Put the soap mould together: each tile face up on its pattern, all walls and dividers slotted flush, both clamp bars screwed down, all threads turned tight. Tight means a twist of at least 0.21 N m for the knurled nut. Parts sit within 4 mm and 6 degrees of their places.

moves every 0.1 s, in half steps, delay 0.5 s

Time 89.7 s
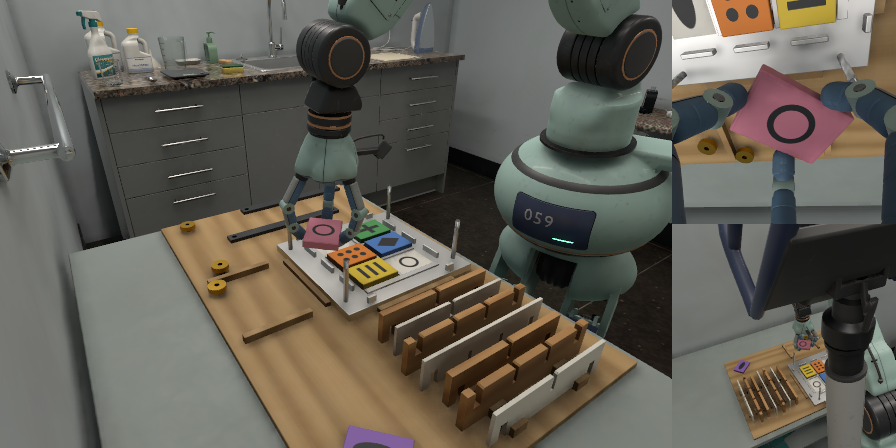C527 R493576397493600505484503401058t500464646i532518646m467519646e554456420

R565536527504544498500
R547538520504532498500
R527536513502522500500
R514528507502512500500
R506512502
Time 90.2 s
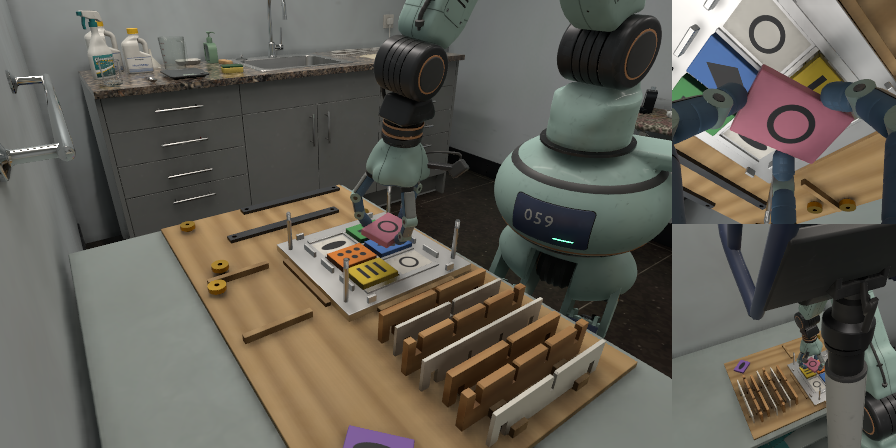C527 R520582409496599513429506430058t500464646i532518646m467519646e564447421

hold
hold
R500514500
R500528498498500498500i489496498m510496498
R500528498
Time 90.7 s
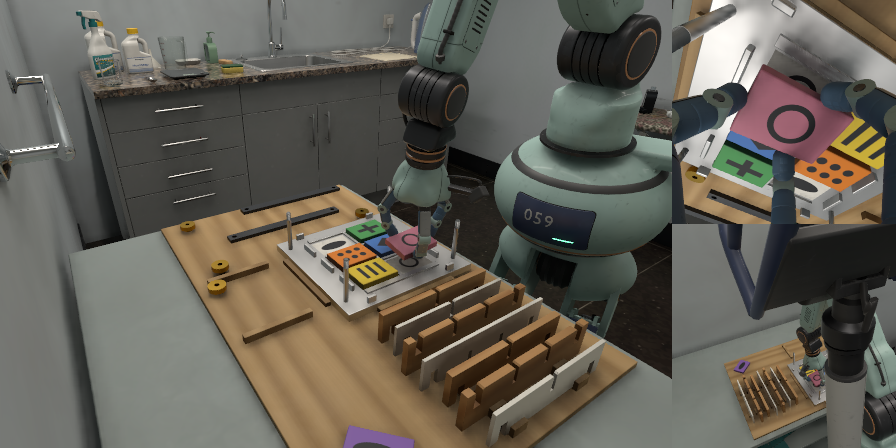C527 R529591413500599516415508448058t500464646i532518646m467519646e562450419

R498520498
R500512500
R500508500
hold
hold
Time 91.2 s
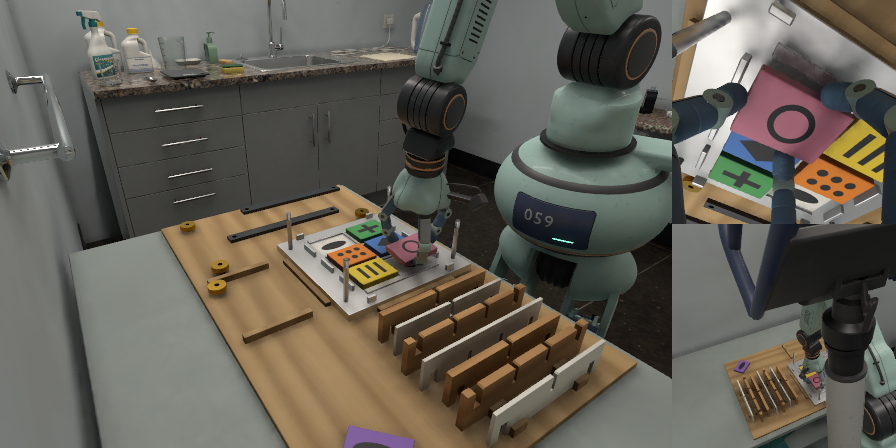C527 R529595413501599515415508448058t500464646i532519646m467519646e560452418

R500502500
hold
hold
Rt500503499i495498499m506498499
Rt500501500i500500501m501500500
Rt500498500i502501500m498501500
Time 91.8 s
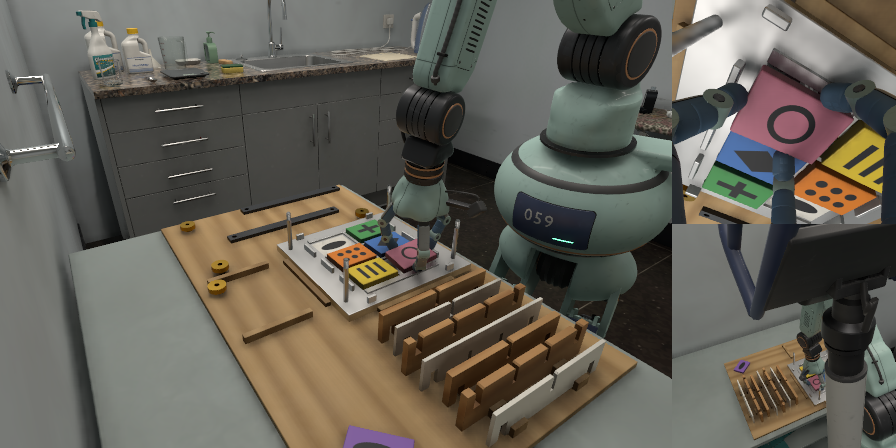C527 R529597413500599515415508448058t500464646i531519646m467519646e557454417

Rt500496500i504502500m497502500
Rt500491500i509505500m494504500
R500502498i510506500m493505500
Ri511506501m493505500
Ri509505501m494504500
Ri509504501
R500504500m502499500
R500492498502502500500
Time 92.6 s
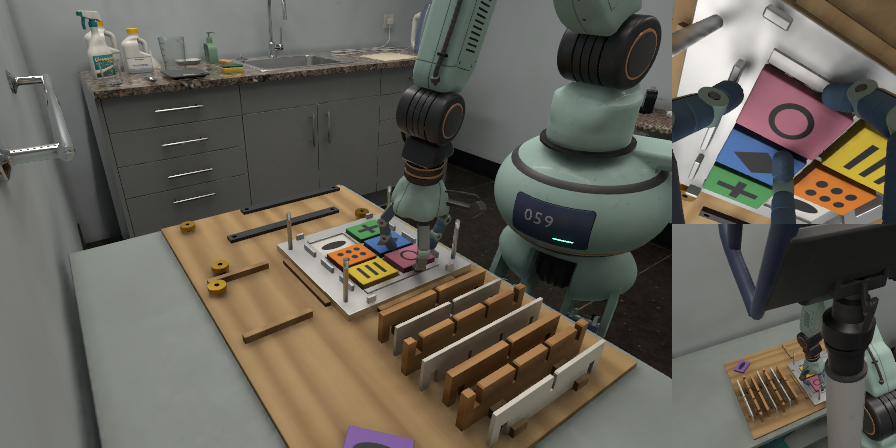C527 R529597413500599515415508448065t500459646i533519646m464520647e557454417

R498472496i509504501
R495458480500502500500i500500501m502499500
R490454456498506500500i496498500
R483460431498512500500i495497500
R480470413496516500500
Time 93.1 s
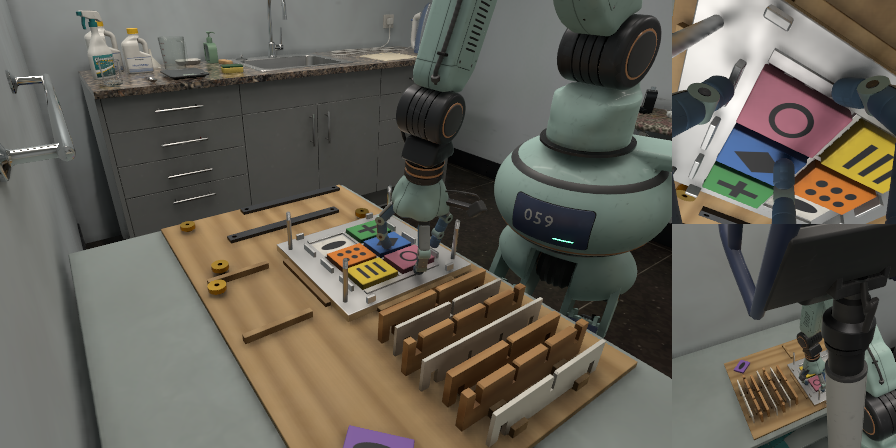C527 R529597413500599514415508448078t500454646i538522646m457525647e558454417

R478478405494518500500i498499500
R478486403494520500500
R476492403496522502500
R476496403496524502500
R476498403494524502500
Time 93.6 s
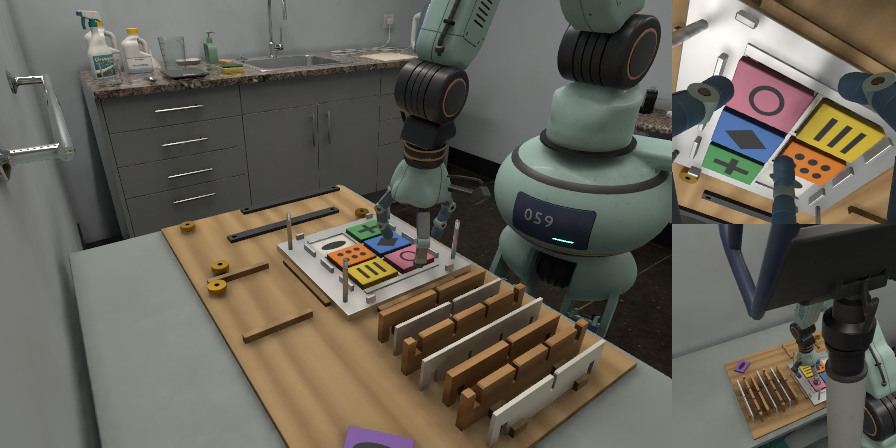C527 R527587404501599514412507453078t500454646i542524647m460523647e563450416

R476502403494524502500
R478504403494524502500
R478506401494526502500
R476510405494528504500
R476514403496528504500
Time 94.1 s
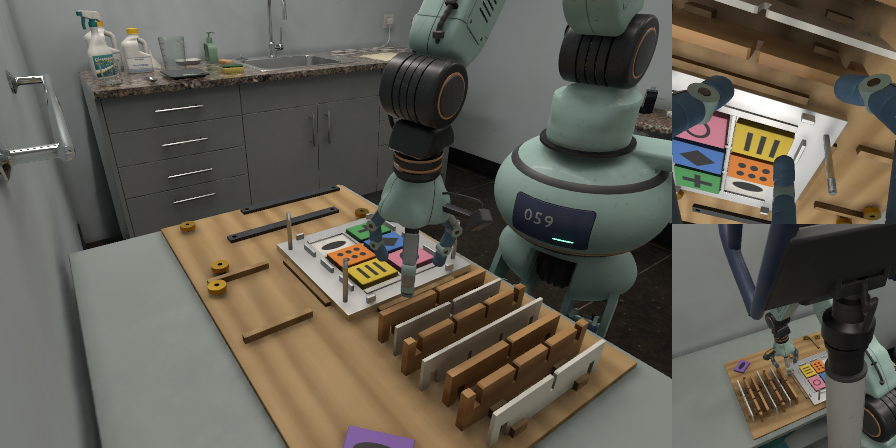C527 R521583377502599510404505471077t500454646i540523647m460523647e563455407

R478516407496528504500
R478518409494528504500
R480520417494524504500
R483524427496522502500
R488526447498516502500
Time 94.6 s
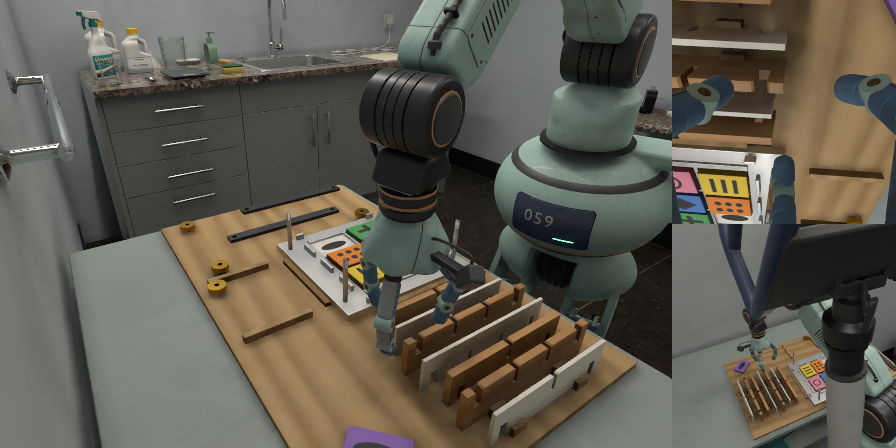C527 R514585350502600505400503495077t500454646i540523647m460523647e560468396

R492528466498510502500
R495522480498506502500
R496510492
hold
hold
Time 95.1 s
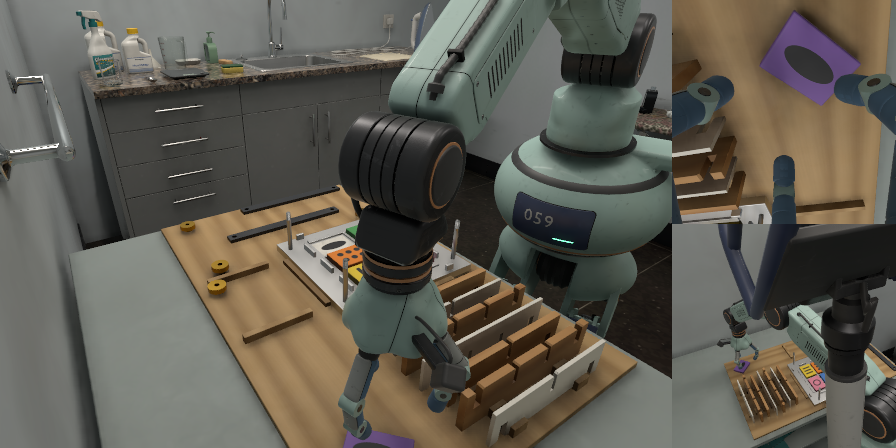C527 R509590326501600501402501520077t500454646i540523647m460523647e558488385

hold
R500512500
R500522500498500502500
R498526500
R498524500
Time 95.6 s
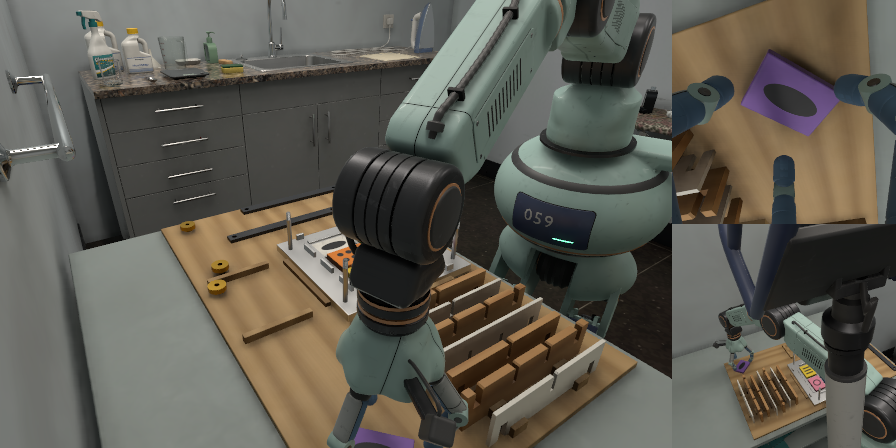C527 R507594321500600500403500525077t500454646i540523647m460523647e557496382

R500522500
R500518500
R500514500
R500510500
hold
